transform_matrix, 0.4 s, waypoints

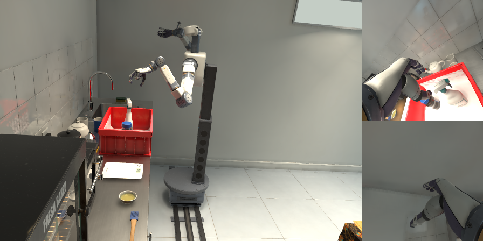R 432 -428 712, 97 19 13, 23 -90 -36, 96, tips 15 -12 123, 21 106 124, 4 106 125, -13 107 122, -28 104 102. L 411 560 394, 26 19 -95, -86 -40 -32, 57, tips 15 -11 124, 24 -83 126, 6 -83 125, -10 -40 66, -21 -39 59. Base. Camera -51 2503 865, 6 -94 -34, -99 -10 9
right matrix: -0.050 0.230 0.972 0.432 -0.384 -0.903 0.194 -0.428 0.922 -0.364 0.134 0.712; gripper: 0.096; thumb: 0.015 -0.012 0.123; index: 0.021 0.106 0.124; middle: 0.004 0.106 0.125; ring: -0.013 0.107 0.122; little: -0.028 0.104 0.102
left matrix: 0.440 -0.860 0.260 0.411 -0.896 -0.401 0.191 0.560 -0.060 -0.317 -0.947 0.394; gripper: 0.057; thumb: 0.015 -0.011 0.124; index: 0.024 -0.083 0.126; middle: 0.006 -0.083 0.125; ring: -0.010 -0.040 0.066; little: -0.021 -0.039 0.059
base: 0.000 0.000 0.000

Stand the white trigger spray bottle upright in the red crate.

right matrix: -0.050 0.231 0.972 0.432 -0.384 -0.903 0.195 -0.427 0.922 -0.363 0.133 0.712
left matrix: 0.439 -0.859 0.262 0.409 -0.896 -0.399 0.193 0.558 -0.061 -0.320 -0.946 0.397; gripper: 0.058; thumb: 0.015 -0.010 0.124; index: 0.023 -0.084 0.125; middle: 0.007 -0.083 0.125; ring: -0.010 -0.040 0.065
